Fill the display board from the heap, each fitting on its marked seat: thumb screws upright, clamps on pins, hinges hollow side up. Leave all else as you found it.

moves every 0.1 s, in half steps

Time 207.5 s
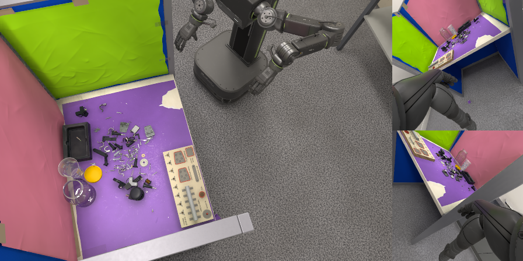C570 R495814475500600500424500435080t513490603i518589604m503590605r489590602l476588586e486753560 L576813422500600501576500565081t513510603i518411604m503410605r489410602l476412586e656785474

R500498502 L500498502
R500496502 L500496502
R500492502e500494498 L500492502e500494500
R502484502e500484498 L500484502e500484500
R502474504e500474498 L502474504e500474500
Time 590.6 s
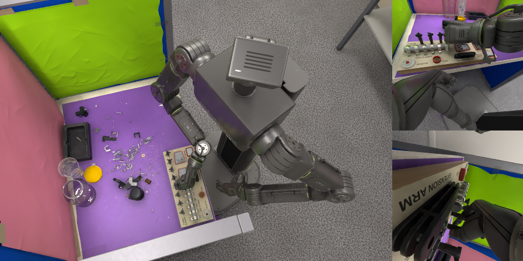C570 R486838311419551471529492405001t513529605i514549606m506537555r491535549l482534544e472792402 L541839321508572569588462530081t513510603i518411604m503410605r489410602l476412586e625765297

Rt500505499i500495499
Rt501500500i500499500
Rt500499500i500501500
Rt500498500i500501500
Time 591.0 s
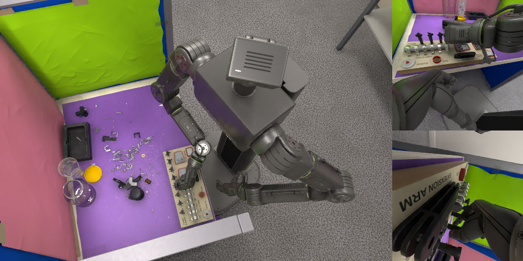C570 R486838311419551471529492405003t513528605i514551607m506537555r491535549l482534544e472792402 L541839321508572569588462530081t513510603i518411604m503410605r489410602l476412586e625765297

Rt500498500i500502500
Rt500497500i500503500
Rt500493499i499507499m500500502r500500502l500500501
Rt500493499i499507499m500500504l500500503
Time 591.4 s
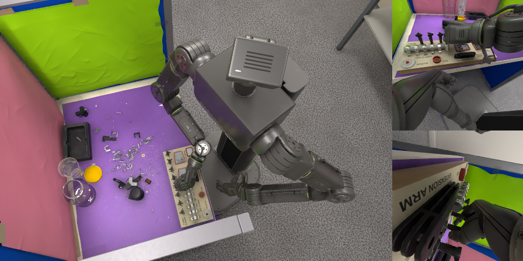C570 R486838311419551471529492405009t512524605i513555606m506537556r491535550l482534545e472792402 L541839321508572569588462530081t513510603i518411604m503410605r489410602l476412586e625765297

Rl500499503
Rt500498500m499501503r500500502l500500503
Rm500500502
Rm500500502r500500502l500500501
Ri500499500m500500502l500500501
Rr500500502
Rm500500502
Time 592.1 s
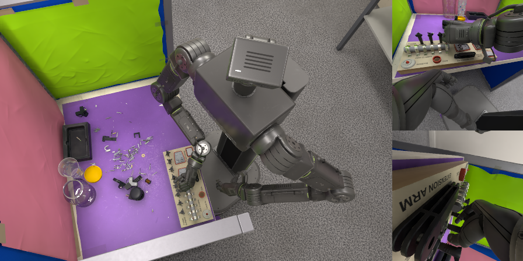C570 R486838311419551471529492405015t512520605i513558606m505537562r491535554l481534549e472792402 L541839321508572569588462530081t513510603i518411604m503410605r489410602l476412586e625765297

hold
R509496505r500499501
R525488509
R535468514498500498500
R533438514498502496500e523504527
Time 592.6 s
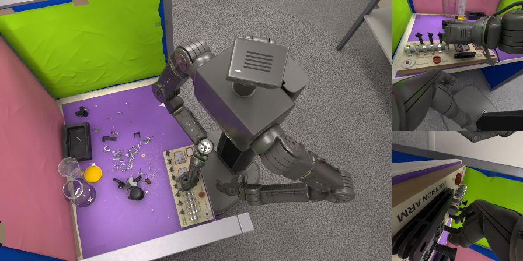C570 R489835312419551471529492405014t512520605i513558606m506537563r491534555l481534549e473792403 L541839321508572569588462530081t513510603i518411604m503410605r489410602l476412586e625765297

R506424515494506479500e505496539
R468430516491514455500
R433448520486520432500
R413466522484524418500
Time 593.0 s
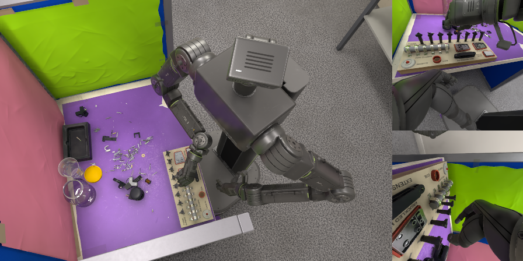C570 R485826315431568474519482403014t512520605i513558606m506537563r491534555l481534549e471790410 L541839321508572569588462530081t513510603i518411604m503410605r489410602l476412586e625765297

R405480521480526411500
R403490523481528409500
R403500523481528409500
R402510525481528407500
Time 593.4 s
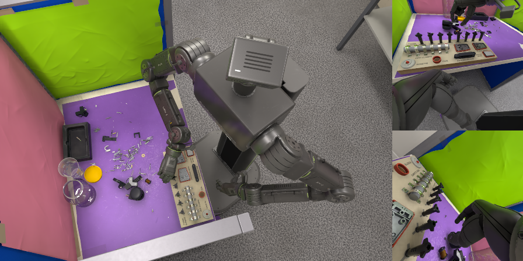C570 R472826318467590474493470405014t512520605i513558606m506537563r491534555l481534549e461782420 L541839321508572569588462530081t513510603i518411604m503410605r489410602l476412586e625765297

R402522525481528409500e444436548
R402530525481528409500e449442538
R405536523482526413500e457450525
R413536522483524421500
